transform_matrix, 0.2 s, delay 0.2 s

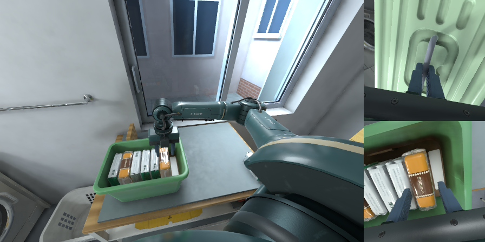R 421 -190 200, 1 3 -100, -41 -91 -3, 50. L 365 500 299, 23 8 -97, -92 -32 -24, 9. Base. Camera 101 -50 609, 66 -47 -58, -58 -82 0
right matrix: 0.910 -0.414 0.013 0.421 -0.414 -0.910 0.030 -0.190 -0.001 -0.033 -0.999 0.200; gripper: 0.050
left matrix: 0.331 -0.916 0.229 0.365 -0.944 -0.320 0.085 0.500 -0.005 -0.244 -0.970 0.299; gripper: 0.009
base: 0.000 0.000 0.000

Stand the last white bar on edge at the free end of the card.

right matrix: 0.910 -0.414 0.009 0.385 -0.414 -0.910 0.022 -0.257 -0.001 -0.024 -1.000 0.220
left matrix: 0.331 -0.915 0.230 0.364 -0.944 -0.319 0.085 0.500 -0.005 -0.245 -0.970 0.300; gripper: 0.000
